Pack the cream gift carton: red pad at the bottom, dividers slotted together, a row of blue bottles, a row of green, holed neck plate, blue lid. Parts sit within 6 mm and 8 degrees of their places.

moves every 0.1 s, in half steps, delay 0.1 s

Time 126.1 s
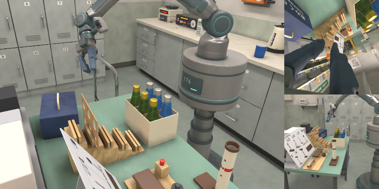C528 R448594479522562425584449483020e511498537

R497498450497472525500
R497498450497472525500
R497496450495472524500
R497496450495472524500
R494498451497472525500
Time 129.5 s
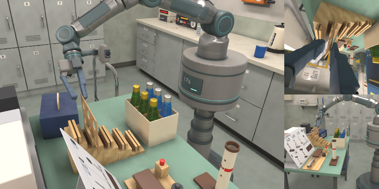C528 R447605437530571436590501543014e508517511

hold
hold
hold
hold
R502474501
R503450502499500502500
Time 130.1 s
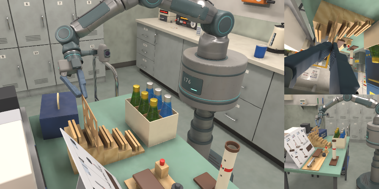C528 R447604437531571436590500544002e507518511

R506432502502498504500
R512432501505494506500
R518448503513486509500
R525468506522480514500
R530478507525476516500
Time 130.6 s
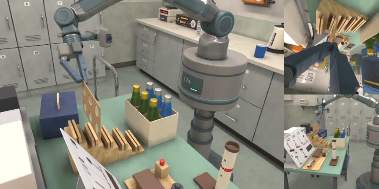C528 R449590438531577444586503550002e511509511

R532476506527476517500
R534474508528478516500
R534472508528478516500
R535470506528476516500
R535468506528476516500
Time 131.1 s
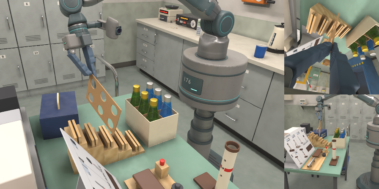C528 R457584439527592471574500568002e519500505

R534466505527478517500
R534464505527480517500
R534462505527480517500
R532460504527478517500
R532460504527478517500
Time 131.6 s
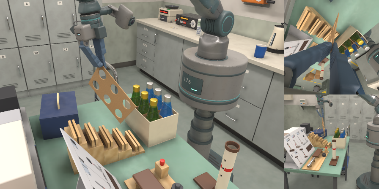C528 R466575440514599499559492580002e530492498

R532460504527480517500
R533460502526480519500
R535462503526478519500
R535466503529478518500
R535472503529480518500
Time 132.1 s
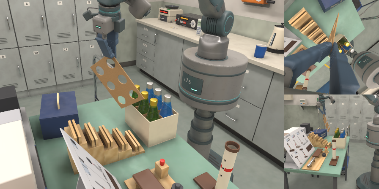C528 R475565441495597524545480587002e542485493

R538476503528480516500
R539480504528480516500
R541486505528480516500
R542492503529478514500
R542498503528478513500
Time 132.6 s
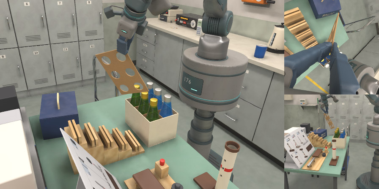C528 R485560441474585546532463587002e553481488

R542504503529478511500
R544508507529478511500
R545514506530478510500
R545520506529478508500
R544524505529478508500
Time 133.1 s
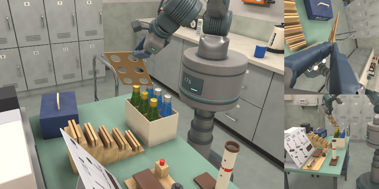C528 R497563441454567559520443580002e563481482

R542526506529478508500
R544526505530478507500
R542528506530476507500
R542532506529476508500
R542534506529476508500
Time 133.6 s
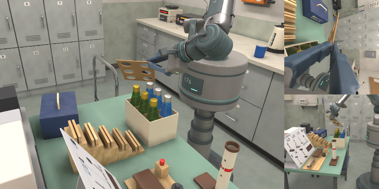C528 R508571442436545562509424564002e572484475

R542534506528476506500
R540534507528476506500
R539534508528476506500
R539536508528476506500
R539538508527476507500
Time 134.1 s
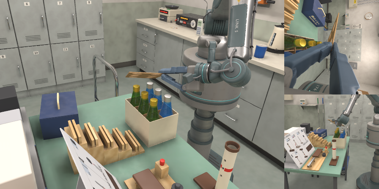C528 R519581443420525555502410543002e581491467

R536536509527476507500
R535536510528476506500
R533536512528474506500
R531536515526474504500
R529536518526478504500
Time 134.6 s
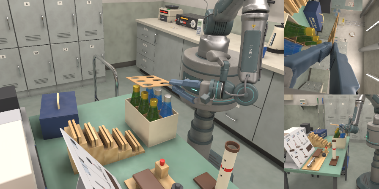C528 R528592445408506538501402518002e590500460

R526536522525482503500
R521530523519488501500
R513520522514492501500
R505510516
R502502507
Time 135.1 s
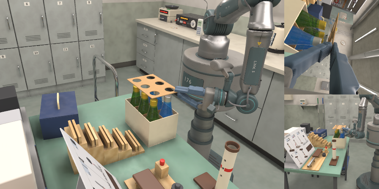C528 R534600450404498526502400499002e596509455

hold
hold
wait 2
R499498504
hold
R499498504
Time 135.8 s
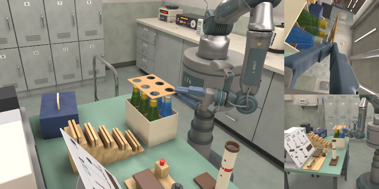C528 R534601450404498527502400500002e596509455

hold
hold
R499508504
R499520509500500503500
R499526509
R500524507502500501500
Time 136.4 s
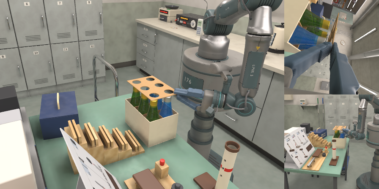C528 R533604451404497527503400499002e596512454

R501518506
R500514503
R500514503
R500514503
hold
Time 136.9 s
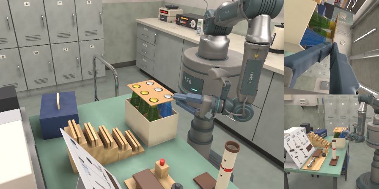C528 R533609452404497527503400499002e596518452

hold
R500498503
hold
R500500503
R500514503
R502528501
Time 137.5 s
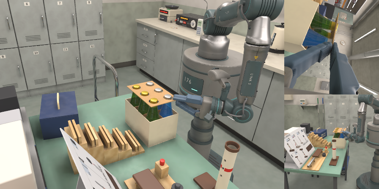C528 R533610452404497527503400499002e596519451

R500530500
R500524503
R500512503
R500502503500500500500
hold
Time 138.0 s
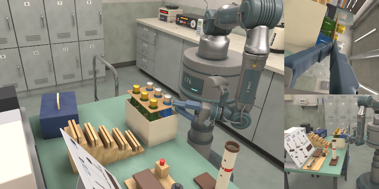C528 R533617451404496527504400498002e596526449

hold
R500498503500500500510
R500498503500500500505
hold
hold
hold
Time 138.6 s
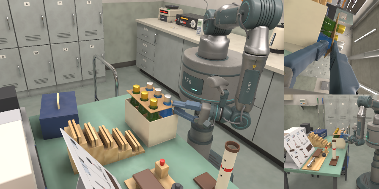C528 R533617451404496527504400498011e596526449

hold
R516496499
R529496494
R532496494
R525498496
R514498498
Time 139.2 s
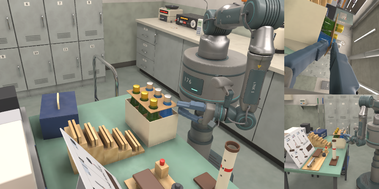C528 R538617450404496527504400498011e600526449

hold
hold
R500492507494504495540
R502486511488510493540
R502480514483516490540
